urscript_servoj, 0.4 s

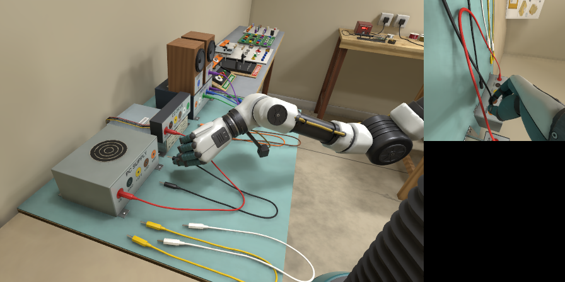R joints 27 8 85 32 -47 -89, 675 -258 56, 76 -32 -56, 43 90 7, 0, tips 14 35 125, 16 57 126, 6 44 63, -10 41 57, -21 41 52. Torso joints 338. Base. Camera 677 229 464, -13 -80 -59, -99 11 6
servoj([0.4693, 0.1393, 1.4838, 0.5499, -0.8252, -1.5596])
rq_move(255)
set_thumb([0.014, 0.035, 0.125])
set_index([0.016, 0.057, 0.126])
set_middle([0.006, 0.044, 0.063])
set_ring([-0.010, 0.041, 0.057])
set_little([-0.021, 0.041, 0.052])
set_torso([0.338])
set_base([0.000, 0.000, 0.0000])

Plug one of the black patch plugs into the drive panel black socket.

servoj([0.4612, 0.3324, 1.6058, 0.6889, -0.9198, -1.4766])
set_thumb([0.015, 0.046, 0.122])
set_index([0.018, 0.048, 0.123])
set_middle([0.006, 0.044, 0.064])
set_ring([-0.010, 0.043, 0.056])
set_little([-0.021, 0.042, 0.052])
set_base([0.000, 0.000, 0.0001])
